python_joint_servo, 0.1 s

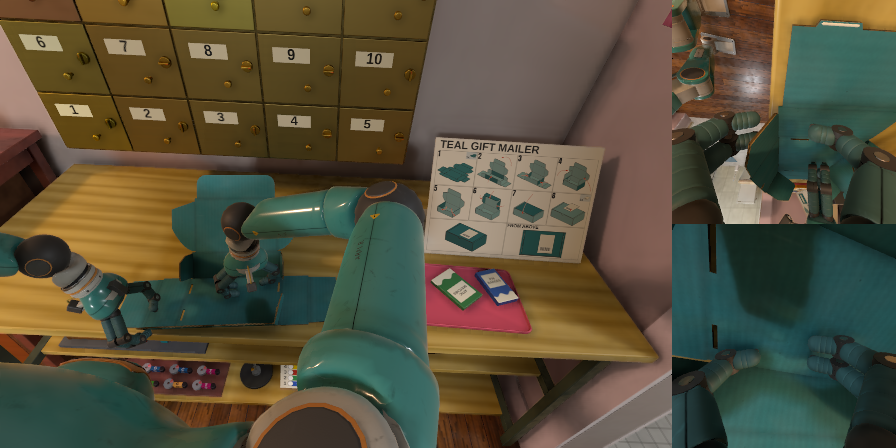R joints 98 37 -95 86 -99 59 139, 521 -35 3, 11 9 -99, -41 91 4, 46, tips 0 -32 129, 12 31 130, -12 31 131. L joints 78 72 -85 117 -98 40 66, 409 143 15, 5 -45 -89, 100 10 1, 46, tips 0 33 130, 12 -31 131, -12 -31 131. Torso joints 434. Base. Camera 28 -230 651, 75 0 -66, 3 -100 4
right.servo_j([1.715, 0.648, -1.657, 1.498, -1.727, 1.022, 2.428])
right.gripper.move(0.046)
right.move_thumb(0.000, -0.032, 0.129)
right.move_index(0.012, 0.031, 0.130)
right.move_middle(-0.012, 0.031, 0.131)
left.servo_j([1.354, 1.248, -1.478, 2.039, -1.703, 0.693, 1.148])
left.gripper.move(0.046)
left.move_thumb(0.000, 0.033, 0.130)
left.move_index(0.012, -0.031, 0.131)
left.move_middle(-0.012, -0.031, 0.131)
torso.move(0.434)
base.move(0.000, 0.000, 0.000)

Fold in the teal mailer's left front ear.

right.servo_j([1.705, 0.639, -1.666, 1.487, -1.741, 1.012, 2.433])
right.gripper.move(0.050)
right.move_thumb(0.000, -0.033, 0.131)
right.move_index(0.012, 0.037, 0.135)
left.servo_j([1.369, 1.223, -1.452, 1.960, -1.595, 0.703, 1.069])
left.gripper.move(0.047)
